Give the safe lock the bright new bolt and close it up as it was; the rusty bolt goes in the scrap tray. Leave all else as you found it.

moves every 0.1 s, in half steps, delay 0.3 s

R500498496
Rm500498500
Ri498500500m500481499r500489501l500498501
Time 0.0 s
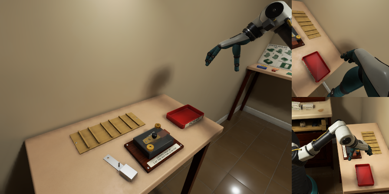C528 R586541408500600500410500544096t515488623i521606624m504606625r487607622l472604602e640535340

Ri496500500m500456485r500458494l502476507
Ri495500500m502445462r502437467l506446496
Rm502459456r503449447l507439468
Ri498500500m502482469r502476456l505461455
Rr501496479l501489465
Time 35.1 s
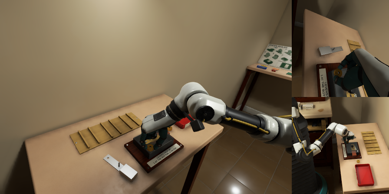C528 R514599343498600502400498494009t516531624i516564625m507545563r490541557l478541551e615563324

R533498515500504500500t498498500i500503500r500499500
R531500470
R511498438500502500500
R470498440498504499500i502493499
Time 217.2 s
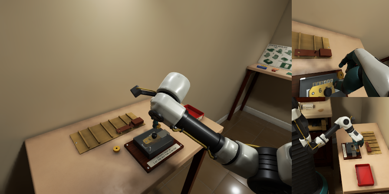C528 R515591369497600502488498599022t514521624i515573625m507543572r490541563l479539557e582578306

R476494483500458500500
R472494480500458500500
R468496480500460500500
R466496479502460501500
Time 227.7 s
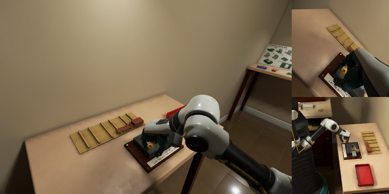C528 R515598339496600501418496557016t515527624i518573627m506545563r490542557l478541551e607578296

R438496460500496500500t500499500i499499500m500499505r500498503l500500503
R486496431t502500500
R534496437501496503500t513505501i500501500m500499505r500499503l500500503
R561496485502498501500t513511500l501500502
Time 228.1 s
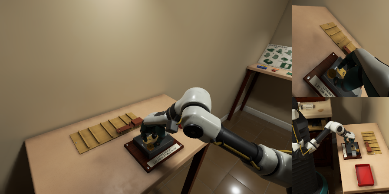C528 R511598347498600501417497555016t508524624i515566625m506544565r490541558l478540552e597580297

R558500536t503503500m500500502r500500502
R512500564499498497500t499500500m500500502r500500502l500500502
R467502562499498497500i498489498m500500502r500500502l500500502
R435498514500496500500i500491499r500500502
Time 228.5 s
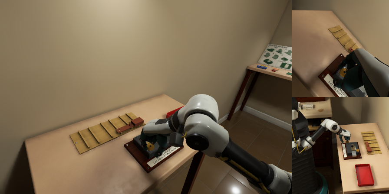C528 R515598339496600501415496553016t517527624i517572626m506543570r490540561l478540556e609577298

R439496458i500498500m500501502r500500502
R485494430500496500500i500501500r500500502
R534494434t512505500i500501500l500499501
R562496484502498501500t513511500
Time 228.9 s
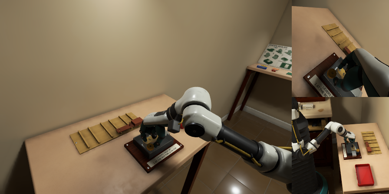C528 R511599348497600501414497551016t509523624i515566625m506543572r490540564l478540558e598579299

R560500537500498500500t503503500
R513500562500496500500t500501500m500500501l501500501
R467502564500498496500t498499500i498490499
R437500515500498500500i499490499
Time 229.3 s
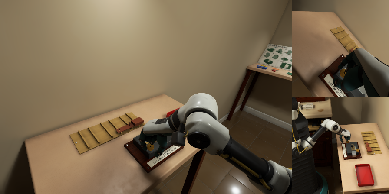C528 R516598338496600501413496549016t517526624i517571626m506544573r490540565l478539559e610576300

R437496461i500498500
R484496431500496500500
R534494434t511505500i500501500
R561496481502496501500t513512500
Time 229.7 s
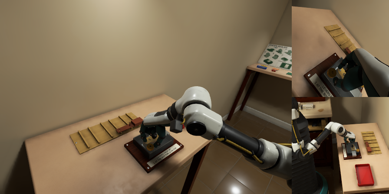C528 R511599348497600501412497547017t510523624i515566626m507544574r490540565l479539559e600578301

R560500537t503504500
R512500564500496500500t500501500r500500501
R466502563t498499500i499491498
R436498512498498499500i500491498
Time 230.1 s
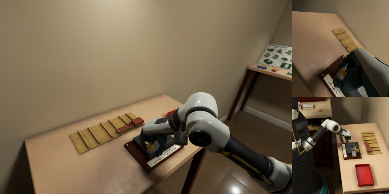C528 R516598339496600501411496544016t517526624i516571626m507544574r490540565l479539559e612575303

R437496457i500498500
R485496432501496498500i499500500
R537496436t511506500
R563496485502496501500t513512500
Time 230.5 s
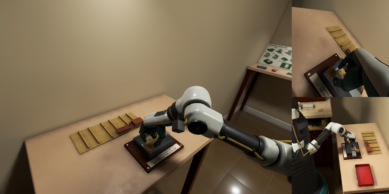C528 R511599347497600501410497543017t510523624i516567625m507544574r490540566l479539560e601578303

R559500538t503504499
R510500565500496500500t500501500
R464502562t498499500i499490499
R435498509500498500500i500490499
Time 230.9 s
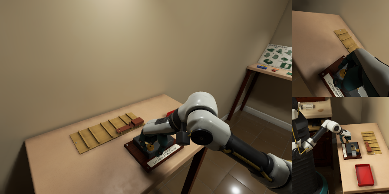C528 R516598339496600501408496540016t517527624i516571626m507544574r490540566l479539560e613573305

R439494453500496500500i500498500
R486496431
R538496439499498502500t511505500i500501500
R563496489502498501500t513512500
